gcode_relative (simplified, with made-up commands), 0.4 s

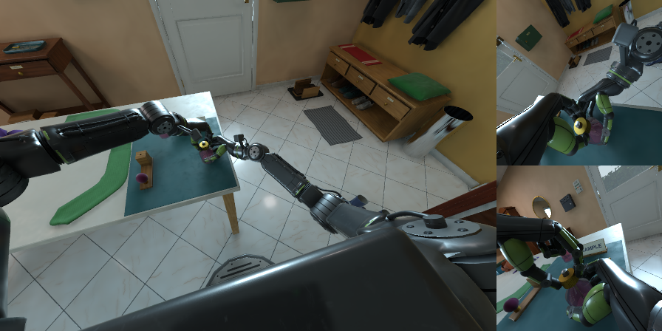R 561 24 41, 0 91 -40, 100 3 7, 45, tips 15 15 124, 22 74 125, 5 76 125, -13 76 121, -28 71 109. L 558 20 92, 2 0 -100, -70 71 -1, 25, tips 15 -28 124, 24 -68 125, 6 -68 125, -10 -42 56, -22 -42 51. Base. Camera 93 -20 570, 56 -16 -81, -28 -96 0

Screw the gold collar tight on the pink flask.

T1 G91 G1 X0.0 Y0.3 Z0.0 A0.0 B0.0 C0.0 S30.5
T2 G91 G1 X0.6 Y-0.6 Z0.2 A0.3 B0.2 C-28.5 S10.7
